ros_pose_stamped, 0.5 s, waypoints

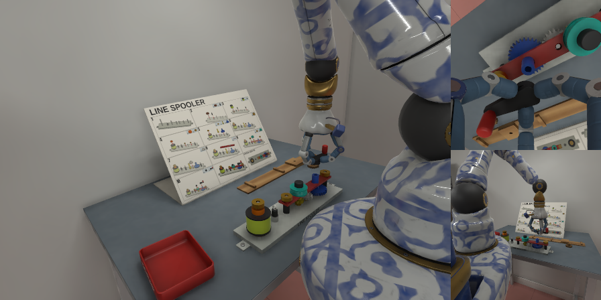R 248 -265 901, 1 -1 -100, 99 11 1, 21, tips 0 -18 131, 15 9 130, -16 10 131. Base. Camera 178 395 1185, 43 -83 -35, -90 -43 -8
pose: {position: {x: 0.2478, y: -0.2655, z: 0.9009}, orientation: {x: 0.669, y: 0.744, z: 0.000, w: 0.009}}
gripper: {position: 0.0210}
thumb: {thumb_x: 0.0000, thumb_y: -0.0184, thumb_z: 0.1308}
index: {index_x: 0.0155, index_y: 0.0090, index_z: 0.1302}
middle: {middle_x: -0.0165, middle_y: 0.0097, middle_z: 0.1305}
base: {forward: 0.0000, left: 0.0000, turn_left: 0.000}

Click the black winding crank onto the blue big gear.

pose: {position: {x: 0.2445, y: -0.2550, z: 0.8920}, orientation: {x: 0.668, y: 0.744, z: 0.001, w: 0.004}}
gripper: {position: 0.0066}
thumb: {thumb_x: 0.0000, thumb_y: -0.0106, thumb_z: 0.1260}
index: {index_x: 0.0057, index_y: 0.0032, index_z: 0.1233}
middle: {middle_x: -0.0064, middle_y: 0.0030, middle_z: 0.1243}
base: {forward: -0.0001, left: -0.0001, turn_left: 0.000}
